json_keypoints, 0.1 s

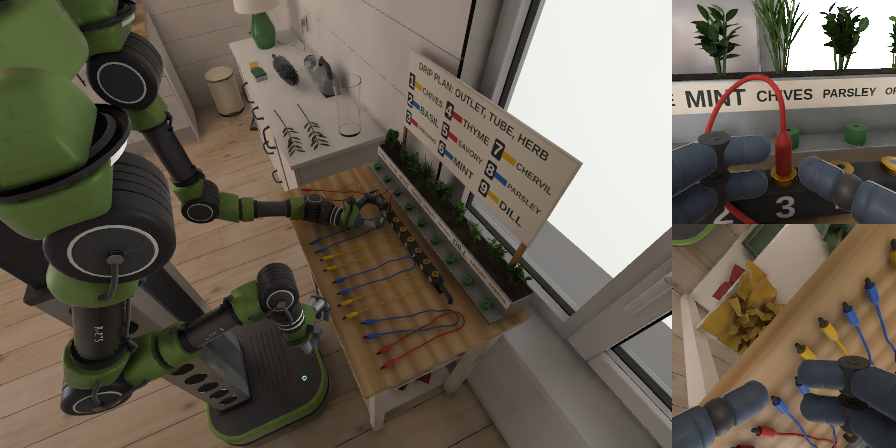R 275 -208 843, 44 21 -87, 52 73 45, 18, tips 0 -18 129, 12 17 131, -12 17 131. L 601 91 816, 99 -10 -2, -10 -99 -11, 16, tips 0 17 130, 12 -16 131, -12 -17 131. Base. Camera 249 -542 1608, 18 62 -77, 92 -37 -9
{"right": {"points": [221.3, -233.7, 947.7, 264.8, -221.7, 834.9, 284.4, -194.5, 851.6], "thumb": [0.0, -18.1, 129.4], "index": [11.5, 16.5, 130.6], "middle": [-11.5, 16.5, 130.6]}, "left": {"points": [481.9, 102.7, 818.6, 599.4, 72.9, 813.8, 603.1, 108.9, 817.8], "thumb": [0.0, 17.1, 129.8], "index": [11.5, -16.3, 130.6], "middle": [-11.5, -16.6, 131.0]}, "base": [0.0, 0.0, 0.000]}

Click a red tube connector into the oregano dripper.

{"right": {"points": [221.0, -233.6, 947.7, 264.6, -221.7, 835.0, 284.2, -194.5, 851.6], "thumb": [0.0, -17.8, 129.9], "index": [11.5, 16.8, 130.8], "middle": [-11.5, 16.8, 130.8]}, "left": {"points": [450.3, 106.4, 824.0, 568.3, 81.2, 820.1, 571.0, 107.9, 823.1], "thumb": [0.0, 13.0, 129.8], "index": [11.5, -12.1, 130.6], "middle": [-11.5, -11.6, 131.0]}}
